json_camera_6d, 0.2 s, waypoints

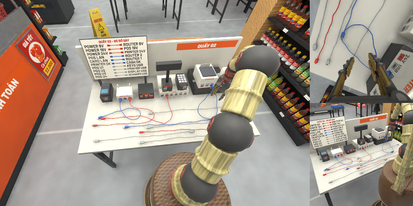R 470 -57 1013, -1 58 82, -58 -67 47, 50. Base. Camera 1735, 0 -58 -82
{"arm": {"position": [0.470, -0.057, 1.013], "rotation": [-0.814, 0.471, -0.340, -0.581, -0.666, 0.467], "gripper": 0.050}, "base": [0.000, 0.000, 0.000]}

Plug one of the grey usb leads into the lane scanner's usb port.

{"arm": {"position": [0.533, -0.046, 1.020], "rotation": [-0.906, 0.348, -0.240, -0.423, -0.743, 0.519], "gripper": 0.050}, "base": [0.001, 0.000, 0.000]}
